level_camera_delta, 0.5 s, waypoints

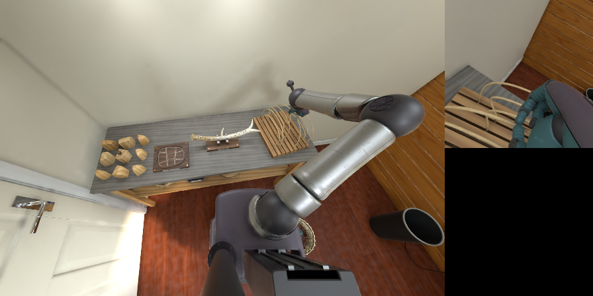R 416 655 616, -11 96 24, 95 3 30, 0, tips 18 37 106, 19 52 108, 6 43 68, -10 40 60, -21 40 54. Base. Head 0 60. Camera 864, 0 87 50, 100 0 0

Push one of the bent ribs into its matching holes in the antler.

R501482500500501500501t500503499i500497499m500501500r500500500l500500500 B500500500
